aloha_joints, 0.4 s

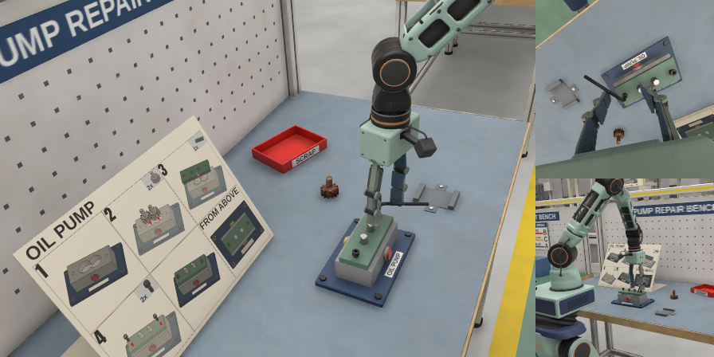R joints 58 35 54 121 -41 44 -144, 426 -91 106, 1 0 -100, 23 97 1, 66. Torso joints 359. Base. Camera 194 620 702, 47 -68 -57, -86 -50 -11
[1.008, 0.605, 0.940, 2.119, -0.719, 0.761, -2.511, 0.48, 0.359, 0.000, 0.000, 0.000]

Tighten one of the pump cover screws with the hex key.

[0.977, 0.574, 0.961, 2.178, -0.698, 0.763, -2.470, 0.29, 0.359, 0.000, 0.000, 0.000]
